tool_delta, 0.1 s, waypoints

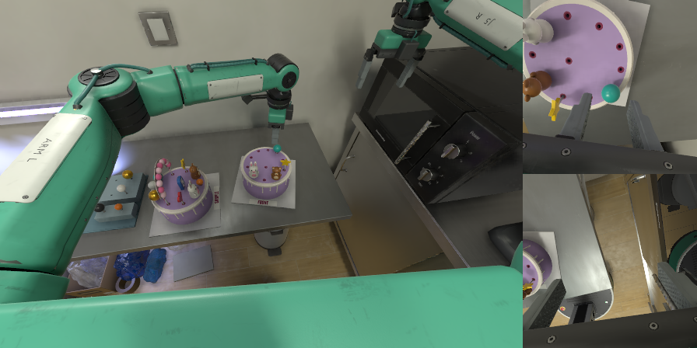R 336 286 546, -1 100 0, 100 1 7, 110. L 47 449 510, -1 100 1, 12 -1 99, 42. Base. Camera 634, 0 79 61, 100 0 0

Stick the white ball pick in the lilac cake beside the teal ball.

R500499499499500500500 L537486466500499499500 B500500499
